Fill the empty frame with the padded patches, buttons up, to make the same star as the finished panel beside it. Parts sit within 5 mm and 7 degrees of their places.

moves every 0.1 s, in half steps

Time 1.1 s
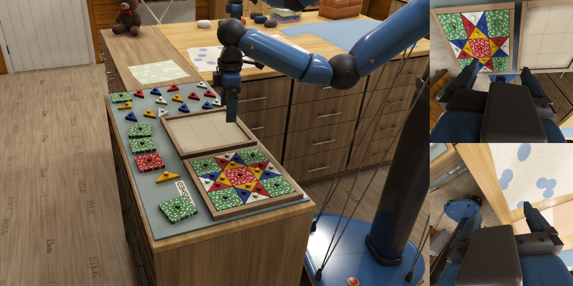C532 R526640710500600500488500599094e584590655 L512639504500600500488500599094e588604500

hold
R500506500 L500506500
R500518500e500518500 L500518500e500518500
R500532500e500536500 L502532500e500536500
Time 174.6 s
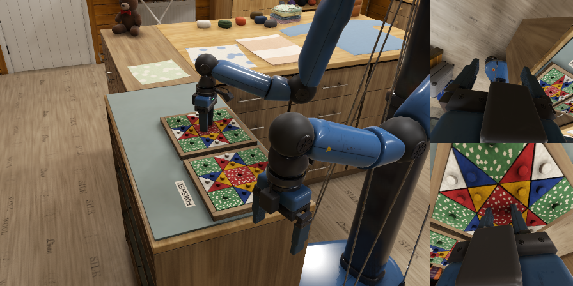C532 R496679552500600499535501594041e573637544 L533647392500600500438500579094e601612428

R500474502
R498468510
R492468521
R482466550
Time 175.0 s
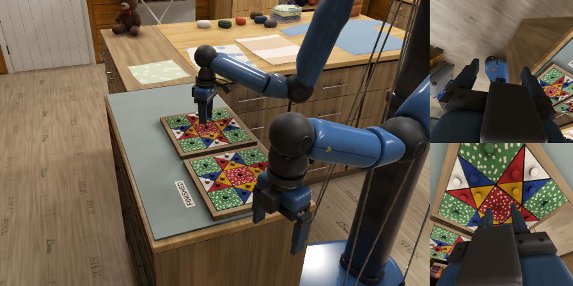C532 R494673556500600499534501594041e571636545 L533647392500600500438500579094e601612428

R468464580
R463462601502500502500
R459460611503500505500
R456458614503500505500
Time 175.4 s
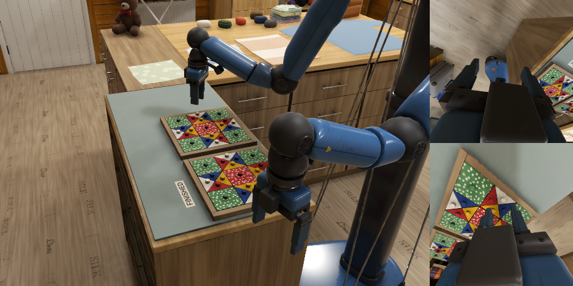C532 R486664579498600500535501594041e560633552 L533647392500600500438500579094e601612428

R456456614
R459458609
R463464599500500498500
R474474571501500496500
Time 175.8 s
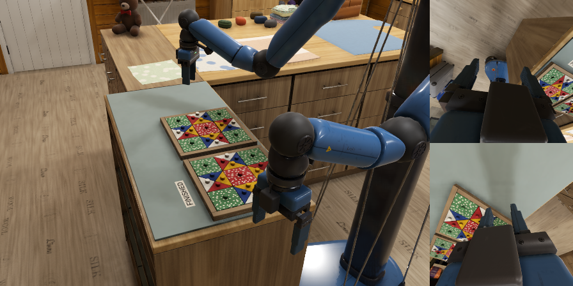C532 R477656602499600500535501594041e546624565 L533647392500600500438500579094e601612428

R485484542501500496500
R493492517
hold
hold
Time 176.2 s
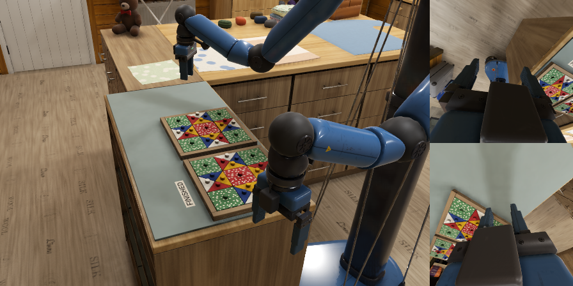C532 R476654605500600500535500594041e542620569 L533647392500600500438500579094e601612428

hold
hold
hold
hold
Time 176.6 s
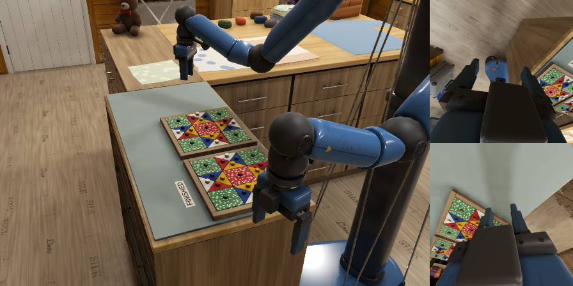C532 R476654605500600500535500594041e542620569 L533647392500600500438500579094e601612428

hold
hold
hold
hold
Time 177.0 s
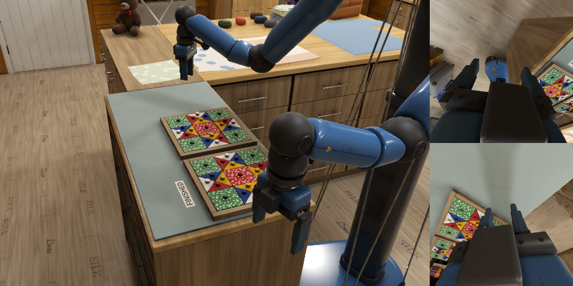C532 R476654605500600500535500594041e542620569 L533647392500600500438500579094e601612428

hold
hold
hold
hold
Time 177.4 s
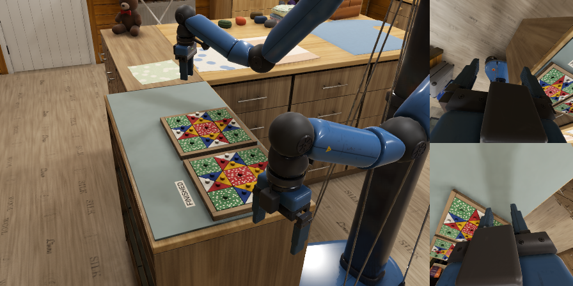C532 R476654605500600500535500594041e542620569 L533647392500600500438500579094e601612428

done
